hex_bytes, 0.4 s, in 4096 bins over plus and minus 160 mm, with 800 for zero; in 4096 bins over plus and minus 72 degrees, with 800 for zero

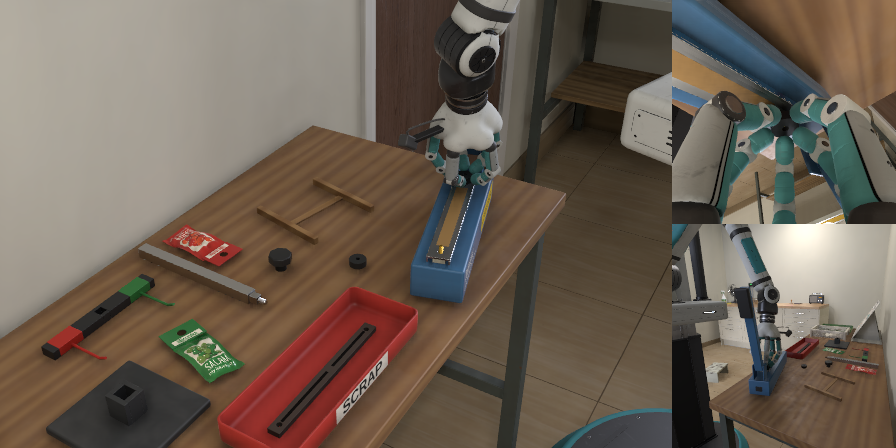R 188 640 1128, 9 95 29, 49 -30 82, 18, tips 0 -18 144, 20 -5 146, 8 15 144, -9 13 143, -19 -3 145. Base. Camera 731, -1 54 84, 100 3 0

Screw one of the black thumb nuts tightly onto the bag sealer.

8077FD7D08047F83EFD818007E68048237F77F981B8178037E18267FE7CF7E7805800800800
